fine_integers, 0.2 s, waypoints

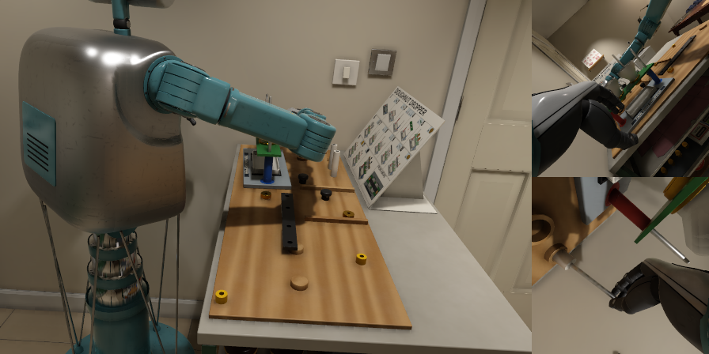R 687 -83 148, 96 26 -11, -26 97 0, 5, tips 15 36 125, 22 56 126, 5 55 126. L 388 103 142, 20 -37 -91, -44 79 -42, 54, tips 15 -12 125, 21 -81 126, 4 -82 125. Base. Camera -442 -932 532, 68 61 -41, 69 -72 7
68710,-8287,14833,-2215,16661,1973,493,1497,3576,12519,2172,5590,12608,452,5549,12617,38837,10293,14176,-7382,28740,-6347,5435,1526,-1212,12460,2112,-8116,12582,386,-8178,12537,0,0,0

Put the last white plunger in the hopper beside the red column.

68692,-8265,14827,-2214,16662,1973,51,1597,4316,12209,2071,5194,12405,452,5411,12459,38837,10293,14176,-7383,28741,-6347,5441,1558,-1212,12456,2109,-8137,12583,389,-8184,12532,5,-5,2
